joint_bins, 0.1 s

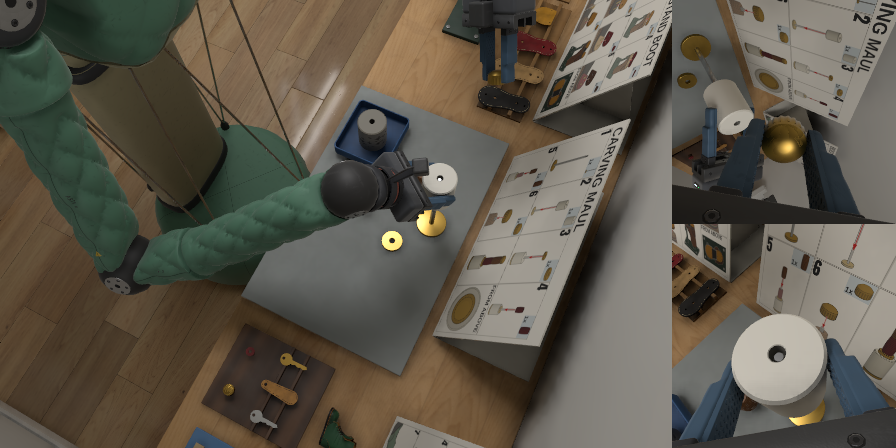R joints 12 21 -20 122 -138 74 -15, 690 -70 203, 49 60 -64, 77 -63 0, 59. L joints 46 44 -47 122 -115 68 124, 716 79 351, 37 -60 -71, 75 -25 61, 31. Torso joints 858. Camera 808 -527 1213, -23 29 -93, 89 45 -8

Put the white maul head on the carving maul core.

124 128 127 124 128 121 124 114 128 128 128 128 128 128 128 0 128
